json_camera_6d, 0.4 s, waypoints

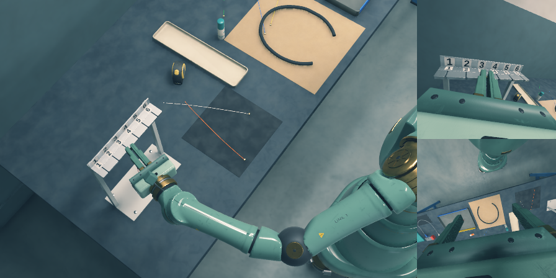R 502 -401 1333, 5 42 91, -64 71 -29, 110. L -199 29 1407, -62 -68 39, 78 -58 24, 5. Base. Camera 1644, -4 -42 -91
{"right": {"position": [0.502, -0.401, 1.333], "rotation": [0.765, 0.570, -0.301, -0.643, 0.707, -0.294], "gripper": 0.110}, "left": {"position": [-0.199, 0.029, 1.407], "rotation": [-0.067, -0.457, -0.887, 0.779, -0.579, 0.239], "gripper": 0.005}, "base": [0.000, 0.000, 0.000]}

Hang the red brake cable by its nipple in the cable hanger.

{"right": {"position": [0.503, -0.401, 1.333], "rotation": [0.765, 0.570, -0.300, -0.643, 0.707, -0.294], "gripper": 0.110}, "left": {"position": [-0.200, 0.030, 1.408], "rotation": [-0.062, -0.449, -0.891, 0.775, -0.584, 0.241], "gripper": 0.000}, "base": [0.000, 0.000, 0.000]}
